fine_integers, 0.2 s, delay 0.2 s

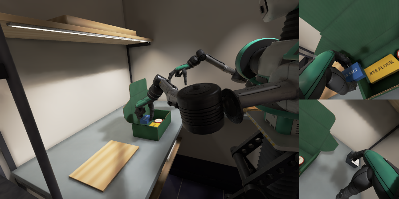R 421 -371 255, 23 -3 -97, 96 -13 24, 96, tips 15 -12 123, 23 106 124, 6 106 125, -10 40 66, -21 39 60. L 553 -36 128, 0 0 -100, -99 12 0, 37, tips 15 -20 124, 24 -71 126, 6 -72 125, -10 -43 56, -22 -42 51. Base. Camera 315 600 441, 30 -91 -30, -95 -29 -8
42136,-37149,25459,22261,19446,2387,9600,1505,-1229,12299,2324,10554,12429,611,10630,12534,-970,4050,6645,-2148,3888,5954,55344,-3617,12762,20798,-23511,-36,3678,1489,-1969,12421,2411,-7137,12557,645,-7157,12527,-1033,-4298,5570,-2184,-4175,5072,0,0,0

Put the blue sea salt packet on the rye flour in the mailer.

42121,-37148,25394,22267,19456,2395,9600,1492,-1200,12307,2262,10562,12425,543,10631,12533,-973,4065,6647,-2050,3847,6011,54412,-11291,12608,20573,-23685,-37,2174,1629,-3438,12161,2335,-6423,12429,601,-6403,12316,-1056,-4332,5547,-2113,-4088,5124,5,-1,-1
